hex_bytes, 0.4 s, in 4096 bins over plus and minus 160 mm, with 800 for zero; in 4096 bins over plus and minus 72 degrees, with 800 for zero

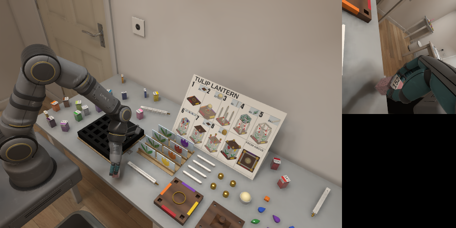R -179 761 554, -20 98 -1, 4 0 -100, 22, tips 13 20 104, 17 55 105, 3 55 105. Base. Camera 1627, 3 65 76, 100 -5 0

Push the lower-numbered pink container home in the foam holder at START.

6854526297BB8076BBE908008008007FA7F07FB800800800800800800
